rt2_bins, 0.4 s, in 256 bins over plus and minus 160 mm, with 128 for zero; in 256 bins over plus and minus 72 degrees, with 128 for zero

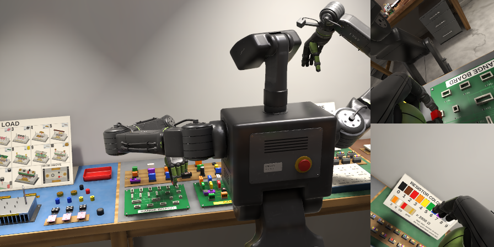R 424 -284 469, 0 0 -100, 100 0 0, 96, tips 15 -12 123, 21 106 124, 4 106 125, -13 107 122, -28 104 102. L 377 265 72, -2 -2 -100, 97 23 -3, 2, tips 15 -35 124, 17 -59 125, 7 -45 63, -10 -43 56, -22 -42 51. Base. Camera -997 371 753, 94 -11 -31, -13 -99 -5

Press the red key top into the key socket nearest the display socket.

0 128 128 128 128 128 128 0 128 128 128 128 128 128 128 128 128 128 128 128 128 128 128 114 139 117 128 128 109 255 128 128 128 128 128 128 128 128 128 128 128 128 128 128 128 128 128 128
